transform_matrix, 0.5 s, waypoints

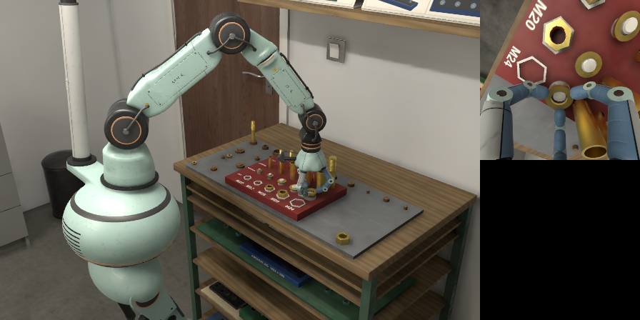R 438 -284 880, 1 0 -100, 98 18 1, 36, tips 0 -27 133, 22 13 133, -22 13 132. Base. Camera -628 -1214 1681, 58 69 -44, 76 -65 -3
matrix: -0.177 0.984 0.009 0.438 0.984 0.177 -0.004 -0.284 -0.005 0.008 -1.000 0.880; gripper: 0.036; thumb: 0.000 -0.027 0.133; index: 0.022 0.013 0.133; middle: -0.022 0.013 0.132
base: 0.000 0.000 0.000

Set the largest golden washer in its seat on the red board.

matrix: -0.177 0.984 0.009 0.438 0.984 0.177 -0.004 -0.284 -0.005 0.008 -1.000 0.872; gripper: 0.021; thumb: 0.000 -0.024 0.131; index: 0.019 0.011 0.131; middle: -0.020 0.011 0.131
